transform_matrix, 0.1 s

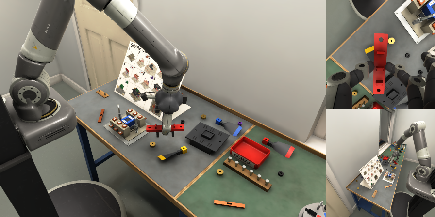R 411 -306 160, -7 10 -99, 65 76 3, 22, tips 0 -26 175, 30 97 175, 0 19 178, -30 100 175. Base. Camera -104 -890 831, 52 60 -60, 75 -66 -1
matrix: -0.756 0.651 -0.068 0.411 0.644 0.758 0.099 -0.306 0.116 0.031 -0.993 0.160; gripper: 0.022; thumb: 0.000 -0.026 0.175; index: 0.030 0.097 0.175; middle: 0.000 0.019 0.178; ring: -0.030 0.100 0.175
base: 0.000 0.000 0.000

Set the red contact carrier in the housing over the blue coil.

matrix: -0.611 0.790 -0.051 0.407 0.782 0.612 0.118 -0.242 0.124 0.032 -0.992 0.177; gripper: 0.007; thumb: 0.000 -0.009 0.169; index: 0.030 0.095 0.176; middle: 0.000 -0.005 0.167; ring: -0.030 0.099 0.175
base: 0.000 0.000 -0.001
